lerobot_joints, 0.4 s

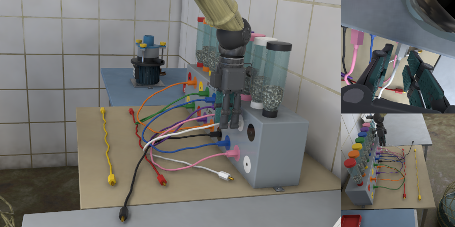R joints 113 38 27 84 -59 -46 29, 822 -414 146, 2 0 -100, -10 -99 0, 30. Torso joints 807. Base. Camera 326 -1335 503, 33 89 -32, 94 -33 5
{"j1.pos": 113.1, "j2.pos": 37.9, "j3.pos": 26.6, "j4.pos": 84.1, "j5.pos": -59.4, "j6.pos": -46.4, "j7.pos": 29.4, "grip.pos": 27, "t1.pos": 806.9, "forward.pos": 0.0, "left.pos": 0.0, "turn_left.pos": 0.0}

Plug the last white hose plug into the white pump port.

{"j1.pos": 117.6, "j2.pos": 39.0, "j3.pos": 24.3, "j4.pos": 88.6, "j5.pos": -59.9, "j6.pos": -46.2, "j7.pos": 32.3, "grip.pos": 62, "t1.pos": 807.0, "forward.pos": -0.1, "left.pos": 0.0, "turn_left.pos": 0.0}
